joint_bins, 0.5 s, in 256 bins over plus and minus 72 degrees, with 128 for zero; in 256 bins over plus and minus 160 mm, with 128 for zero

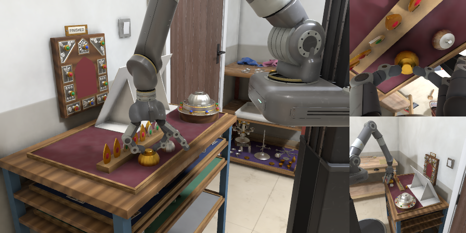R joints -14 38 -18 125 22 26 126, 478 -17 52, -2 -1 -100, -94 -34 2, 24, tips 0 -26 157, 30 120 161, 0 21 160, -30 117 163. Torso joints 862. Base. Camera 380 871 486, 2 -94 -34, -100 -2 0

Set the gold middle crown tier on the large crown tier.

128 128 128 128 128 128 128 42 128 129 128 128 130 126 128 128 128 128 132 125 128 128 128 128
